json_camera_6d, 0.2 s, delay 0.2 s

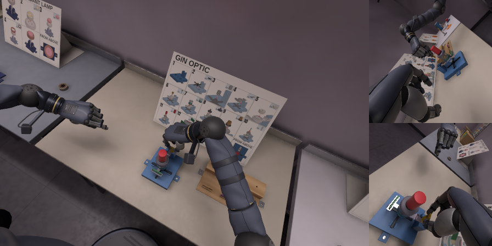R -44 92 687, -12 57 82, -88 -44 18, 2, tips 15 35 124, 15 61 125, 7 44 69, -10 41 61, -22 40 55. L -319 15 697, 36 40 84, -90 -8 42, 28, tips 15 -17 124, 15 -77 125, 6 -43 74, -9 -40 66, -21 -39 60. Camera 1647, 12 -56 -82
{"right": {"position": [-0.044, 0.092, 0.687], "rotation": [-0.459, 0.697, -0.551, -0.881, -0.439, 0.179], "gripper": 0.002, "thumb": [0.015, 0.035, 0.124], "index": [0.015, 0.061, 0.125], "middle": [0.007, 0.044, 0.069], "ring": [-0.010, 0.041, 0.061], "little": [-0.022, 0.040, 0.055]}, "left": {"position": [-0.319, 0.015, 0.697], "rotation": [-0.233, 0.912, -0.337, -0.905, -0.076, 0.419], "gripper": 0.028, "thumb": [0.015, -0.017, 0.124], "index": [0.015, -0.077, 0.125], "middle": [0.006, -0.043, 0.074], "ring": [-0.009, -0.040, 0.066], "little": [-0.021, -0.039, 0.060]}}

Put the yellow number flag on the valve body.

{"right": {"position": [-0.061, 0.102, 0.717], "rotation": [-0.461, 0.699, -0.546, -0.879, -0.442, 0.177], "gripper": 0.000, "thumb": [0.016, 0.040, 0.123], "index": [0.016, 0.057, 0.124], "middle": [0.007, 0.044, 0.068], "ring": [-0.010, 0.041, 0.061], "little": [-0.021, 0.040, 0.055]}, "left": {"position": [-0.318, 0.015, 0.697], "rotation": [-0.233, 0.912, -0.336, -0.905, -0.076, 0.420], "gripper": 0.028, "thumb": [0.015, -0.017, 0.124], "index": [0.015, -0.077, 0.125], "middle": [0.006, -0.044, 0.074], "ring": [-0.009, -0.041, 0.066], "little": [-0.021, -0.039, 0.060]}}
